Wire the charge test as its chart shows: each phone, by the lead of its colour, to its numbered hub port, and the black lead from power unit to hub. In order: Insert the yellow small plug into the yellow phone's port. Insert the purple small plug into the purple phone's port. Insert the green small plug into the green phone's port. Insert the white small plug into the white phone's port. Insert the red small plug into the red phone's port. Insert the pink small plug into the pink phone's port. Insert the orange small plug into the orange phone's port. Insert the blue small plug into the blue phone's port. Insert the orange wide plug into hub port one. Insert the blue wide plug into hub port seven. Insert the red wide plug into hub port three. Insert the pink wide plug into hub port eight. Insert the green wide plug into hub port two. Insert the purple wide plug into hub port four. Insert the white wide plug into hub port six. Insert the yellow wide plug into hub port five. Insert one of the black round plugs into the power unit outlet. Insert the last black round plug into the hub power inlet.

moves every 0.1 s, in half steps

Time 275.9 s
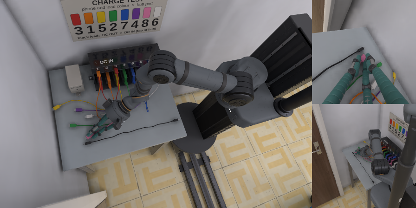C566 R467738307434557451454418466019e529638343

R500480498500504498500
R502454498500510498500
R502428498502522500500e541430459
R506416500502532502500e562422442
R517414509500538500500
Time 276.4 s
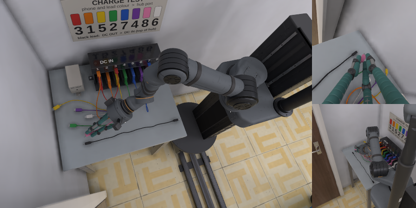C566 R467727307429558459450418471019e537625335

R530424524500538500500
R545448543500538500500
R558468554502540502500
R564484558502540502500
R566490560502540500500
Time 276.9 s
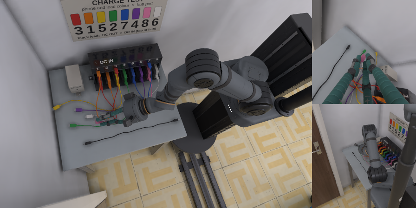C566 R480711317419557488443418492019e553611327

R566494562502540500500
R566494564502540500500
R566492564502540500500
R566492562502540500500
R564492562502540500500
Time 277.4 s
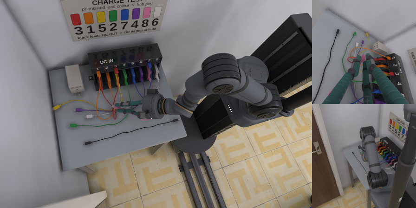C566 R498709334420557517444418512019e563608322

R564492562502540500500
R564492562502540500500e535496482
R564492562500540500500e537496485
R564492562500540500500e531494490
R564492562502540500500
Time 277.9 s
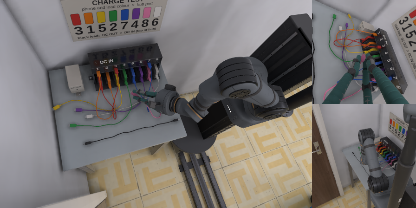C566 R515707350431558543452418531019e572606319

R564492564502540500500
R562492562502540500500
R562492562502540500500
R562494562502540500500
R561496566500540500500
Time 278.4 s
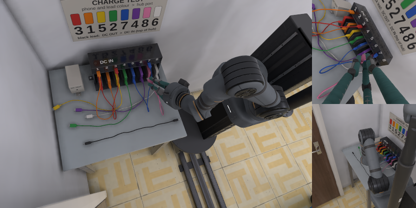C566 R532705366450557565466418546019e574604319

R555498568500538500500
R539508574502538500500
R521518577502536500500
R502524562500524500500
R493522545500512500500
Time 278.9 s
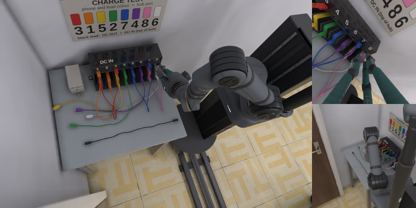C566 R540708385473557578482418554019e566607328

R493512522
R496502506
hold
Re528500500
hold
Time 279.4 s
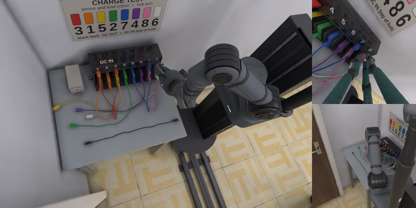C566 R539709388474557578483418554019e566609331

hold
Re512500501
hold
hold
hold
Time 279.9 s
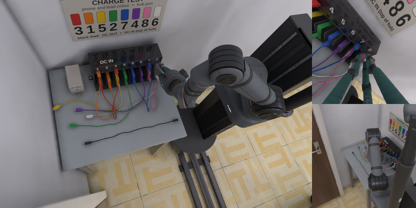C566 R539709388474557578483418554019e568609331

hold
R500500500
hold
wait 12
R500500502
R498498506
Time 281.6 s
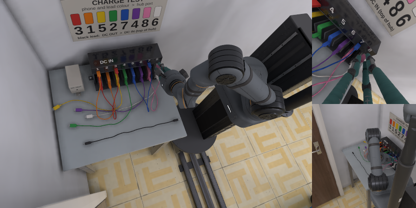C566 R539709388474557578483418554019e568609331

R499498508498500500500
R501500508
R501500508
R497500508
R495500510
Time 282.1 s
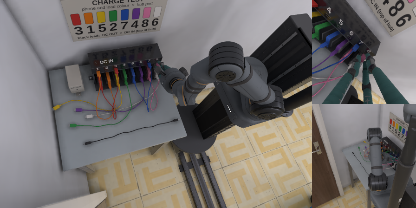C566 R539709390474558578483418555019e568608333

R497500510
R499500510
R497500512
R497500514
R495500516
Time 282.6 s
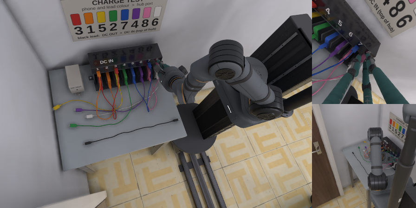C566 R538709392474558577482419555019e567608334

R495500518
R493500520
R494500524
R493500522
R500500502502500500500
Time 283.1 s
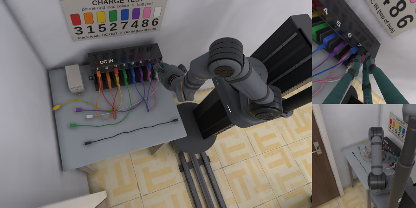C566 R538709393474559577482419556019e567608336

hold
hold
hold
hold
hold
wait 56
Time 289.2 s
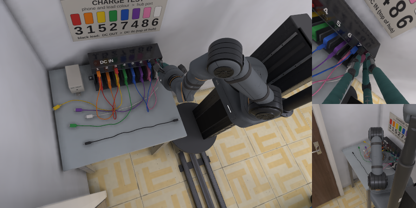C566 R538709393474558577482419555019e567608335

R500500504500500502510
R500500504500500502509
hold
hold
R500496494
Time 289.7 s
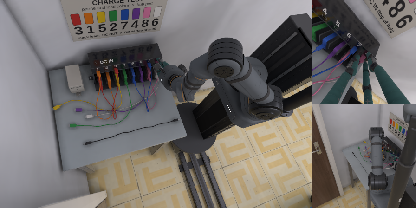C566 R538709394474558577482418555028e567608336

R500484476500498500500
R493474456500492500500
R462474442502478500500
R430482439502468498500
R410490442500464498500
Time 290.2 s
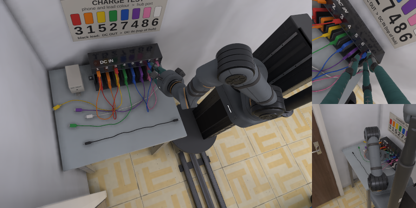C566 R530704382463557573474418551028e571604328

R404494448500464500500
R404494450500462502500
R404494448498462502500
R402494448498462500500
R402494450498462500500
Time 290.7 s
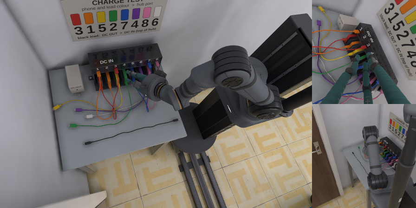C566 R502702366439557555457418538028e568604326

R402496450498462500500
R402496448500460500500
R402496448500460502500
R404502448498460502500
R406512444498462500500
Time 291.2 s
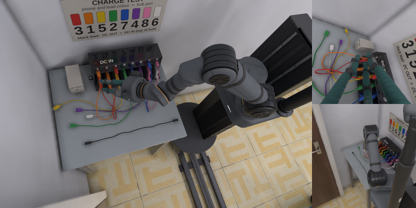C566 R476702352424557531447418521028e561607328

R408522442498462500500
R412528440498460500500
R416532440498460500500
R418534439498462502500
R418540441498462502500
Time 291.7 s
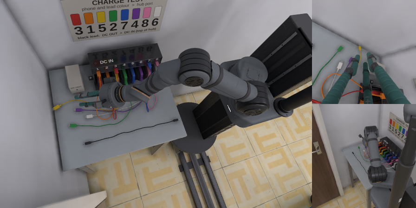C566 R453710335418557504443418501028e548617331

R422548443498462500500
R435554454498466500500
R462552474498478500500
R485542491498488502500
R498522496
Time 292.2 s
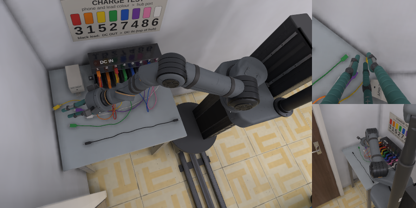C566 R441722327419557487444418489028e535631336

hold
hold
hold
hold
R503512492500502498500
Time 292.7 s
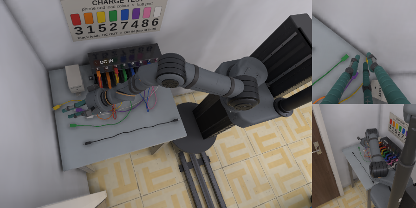C566 R441723327419557486444418490028e535632336

R507522480500506498500
R508526471500506500500
R510528471500506500500
R512536473500508500500
R516544471500508500500
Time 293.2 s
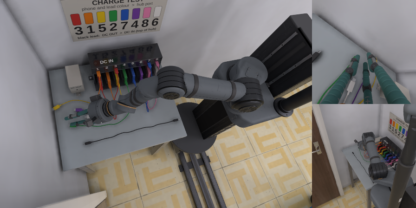C566 R444731319419558491443418494028e536638329

R514538477500506500500
R511524489
R508514497
R506512502
R502510500
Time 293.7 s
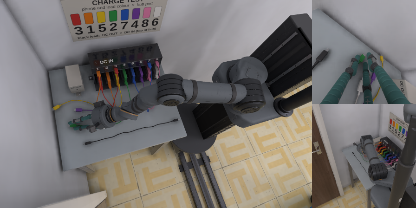C566 R447737317419558492443418495028e537644326

R500508500500500500472
R500506500
R500508500
hold
hold
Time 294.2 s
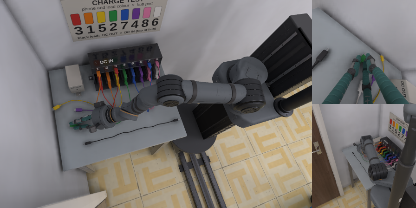C566 R447738317418557492443418495020e537645326

hold
hold
hold
hold
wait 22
R506482496500504498500
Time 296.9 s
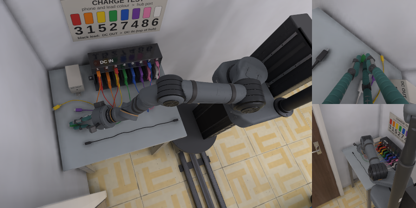C566 R447738317419558493443418495019e537645326

R511456491500512498500
R521428485500522500500
R537420481502532502500
R555424480502538502500
R569436481502540500500
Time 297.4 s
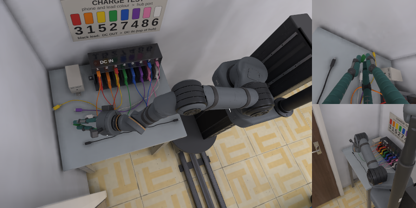C566 R456719312419557512444418510019e547630314

R581450485502540498500
R588462492502540500500
R587468510504540500500
R580470531504540498500
R562476556502540498500
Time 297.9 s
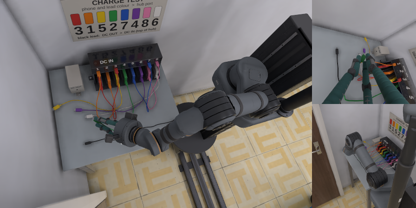C566 R476710313427558537449418526019e560618301

R541480577502540500500
R524484589502540500500
R514486591502540500500
R508488592500538500500
R504490594500538500500
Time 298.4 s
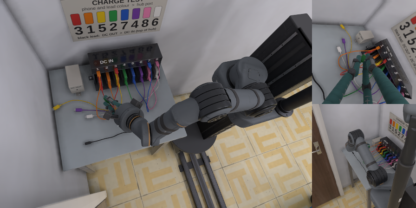C566 R483705339446557562463418544019e557616305

R502492596502538500500
R498498594502538500500
R494508593500538500500
R488514587500534500500
R487520569500522500500
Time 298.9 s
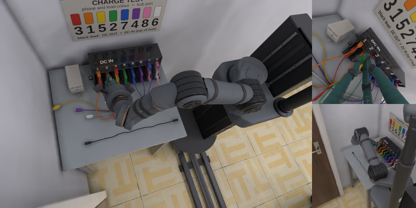C566 R481706362469557576478418553019e544621316

R487520547500510500500
R493510522
hold
R500500498
hold
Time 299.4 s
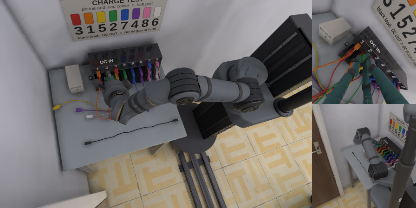C566 R480709368472557577481418554019e541624319

hold
hold
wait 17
R500500504
R498500506
R499500508498500502500
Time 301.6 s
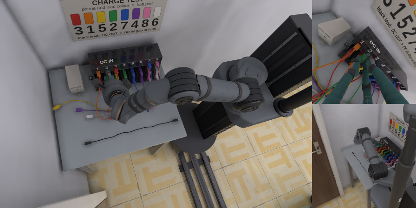C566 R479709369472558577481418554019e540624320

R499498508
R499498508
R497500508
R497500510
R497500510
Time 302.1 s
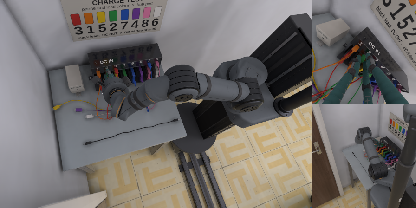C566 R479709371472558576481419555019e540624321

R497500510
R497500512
R495500516
R495500518
R493500520
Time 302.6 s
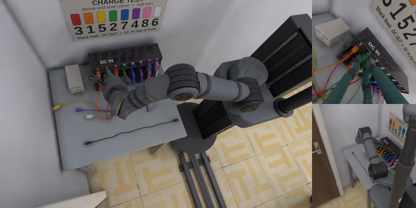C566 R478709372471559576481419555019e540623322

R494500524
R492500527
R492500531
R492500529
R498500502500500500500
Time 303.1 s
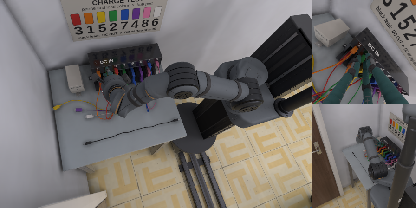C566 R478709373471559575480419556019e539623324

R500500502502500500500
hold
hold
hold
hold
hold
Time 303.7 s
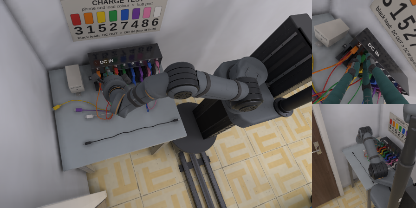C566 R478709373471559576480419555019e540623323

hold
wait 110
R500500504502500502510
R500500504502500502509
hold
hold
